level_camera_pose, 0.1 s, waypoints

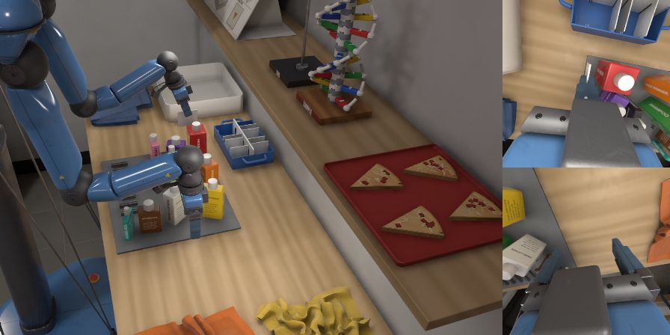R -131 982 1058, 0 100 0, 27 0 -96, 94. L -205 964 1652, 27 96 10, 33 0 -94, 2. Base. Camera 1133, 2 59 81, 100 -4 0
R467745515500600500527500404094 L449741663527596510533500406002 B500500500

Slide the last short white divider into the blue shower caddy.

R467745514 L466743671528596510532500405000
